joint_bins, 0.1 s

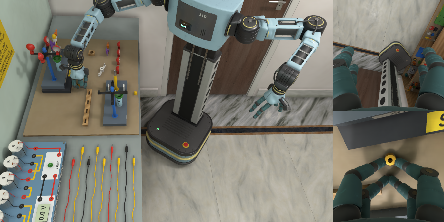R joints 56 59 -71 74 -103 76 -12, 503 -411 27, -1 1 -100, -91 -42 0, 14, tips 19 -12 130, 19 18 131, -19 6 130, -19 -6 130. L joints 74 124 -79 130 -85 82 -33, 251 470 194, 0 0 -100, 77 -64 0, 112, tips 19 66 131, 19 -66 131, -19 -66 131, -19 66 131. Torso joints 774. Base. Camera 1180 408 1139, -56 -26 -79, -51 85 8

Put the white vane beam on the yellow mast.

129 128 128 129 128 129 128 0 128 128 128 128 128 128 128 128 128 128 128 128 128 128 128 128 128 128 128 255 128 128 128 128 128 128 128 128 128 128 128 128 128 128 128 128
